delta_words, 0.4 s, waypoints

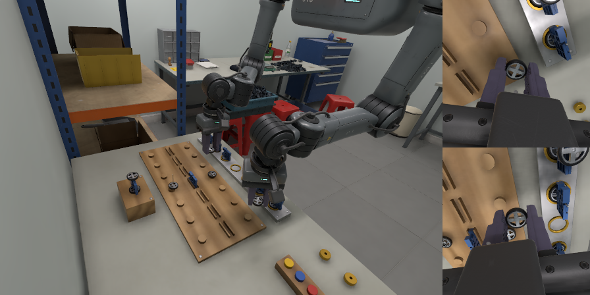R 3 414 646, 0 100 0, 85 0 53, 28. L 134 417 426, 7 98 16, 99 -6 -8, 28. Base. Camera 481, 5 53 84, 100 -9 0

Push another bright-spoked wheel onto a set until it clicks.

R right 37 up 3 away 23 tipaway 0 close 28 L right 36 up 4 away 22 tipnear 7 ccw 29 close 28 B500500500
